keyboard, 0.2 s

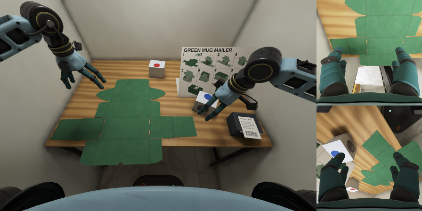R 222 392 278, -17 98 13, -68 -2 -73, 106, tips 19 -62 131, 19 61 132, -19 61 132, -19 -61 132. L -298 335 353, 0 100 0, 100 0 0, 112, tips 19 66 131, 19 -66 131, -19 -66 131, -19 66 131. Base. Head 0 54. Camera 1385, 0 81 58, 100 0 0

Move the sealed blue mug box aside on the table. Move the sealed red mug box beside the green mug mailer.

R> d27 f16 s29 i2 q8 j1 z2
